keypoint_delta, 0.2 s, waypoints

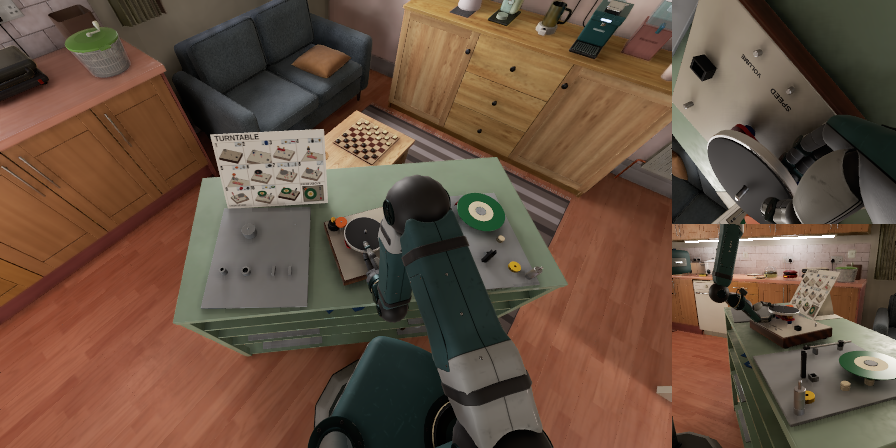R 97 797 413, -33 -12 94, 7 99 15, 16, tips 15 33 123, 22 65 124, 6 63 125. Base. Head 32 58. Camera 903, 0 85 53, 100 0 0

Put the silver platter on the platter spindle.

R502500494500496499500504501t500500500i501499501m500501500 E501500
